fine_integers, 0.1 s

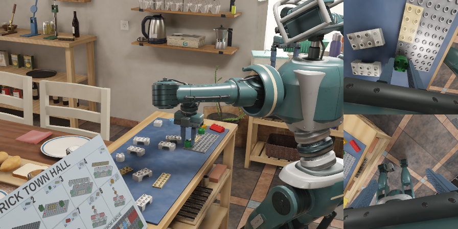R 323 -141 317, 0 0 -100, 0 -100 0, 110. L 318 324 40, 0 0 -100, -78 -63 0, 30. Base. Camera -1013 1104 722, 83 -44 -35, -46 -89 2
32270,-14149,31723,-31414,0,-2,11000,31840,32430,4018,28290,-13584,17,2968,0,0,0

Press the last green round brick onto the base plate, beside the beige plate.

32271,-14148,31722,-31414,-1,-2,11000,32021,32476,3816,28276,-13617,39,0,12,2,-1
